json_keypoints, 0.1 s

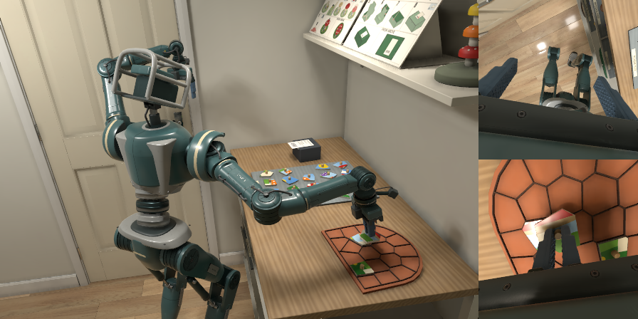R 146 -750 75, 13 -16 -98, -75 -67 1, 11. L 386 158 388, 0 0 -100, 0 -100 0, 110. Base. Camera -866 -915 834, 76 48 -44, 51 -86 -7
{"right": {"points": [130.7, -731.6, 192.0, 157.8, -740.1, 74.4, 134.8, -760.6, 74.7]}, "left": {"points": [385.4, 157.9, 508.4, 385.6, 92.8, 388.5, 385.4, 222.8, 388.4]}, "base": [0.0, 0.0, 0.000]}

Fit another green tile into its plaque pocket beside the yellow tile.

{"right": {"points": [105.4, -739.0, 186.0, 127.8, -752.6, 68.5, 111.6, -765.1, 68.6]}, "left": {"points": [385.4, 158.2, 508.7, 385.5, 93.1, 388.7, 385.3, 223.1, 388.6]}}
